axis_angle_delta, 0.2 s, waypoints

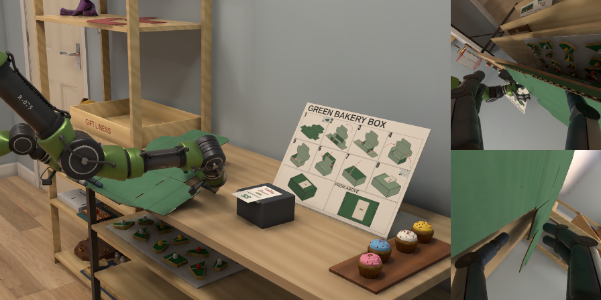R 724 -171 49, 24 91 -35, -52 43 74, 55, tips 0 -37 146, 12 35 146, -12 35 146. L 465 3 40, 49 -74 -45, 61 67 -44, 126, tips 0 75 146, 12 -73 147, -12 -74 147. Base. Camera -259 -1477 614, 62 74 -28, 77 -64 1

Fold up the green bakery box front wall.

right position: 2.4 5.2 0.0; gripper: 5.5; index: 0.0 -0.1 0.0; middle: 0.0 0.0 0.0
left position: 0.1 0.0 0.0; rotation: -0.64 0.77 0.01 0.2; thumb: 0.0 0.1 0.0; index: 0.0 -0.1 0.0; middle: 0.0 0.0 0.0
base: 0.0 -0.1 0.0
